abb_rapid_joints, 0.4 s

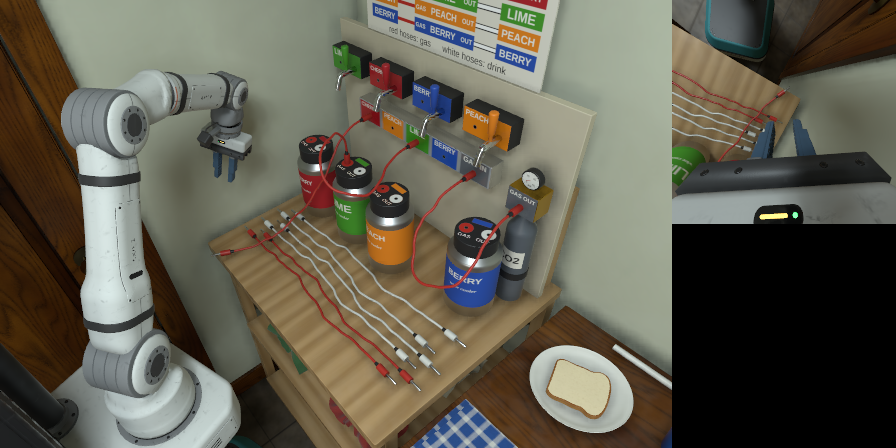R joints -18 21 95 16 71 -5, 524 212 275, -18 21 -96, -26 93 25, 25. Torso joints 491. Base. Camera -83 -614 966, 57 47 -67, 56 -82 -9
MoveAbsJ [-18.2,21.4,94.8,15.6,70.5,-4.5], vmax, fine, tool0;
g_MoveTo 25.5;
Set_torso [490.6];
Set_base [0.0,0.0,0.0];

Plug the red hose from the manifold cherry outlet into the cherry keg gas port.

MoveAbsJ [-12.8,37.0,93.1,33.7,79.2,22.0], vmax, fine, tool0;
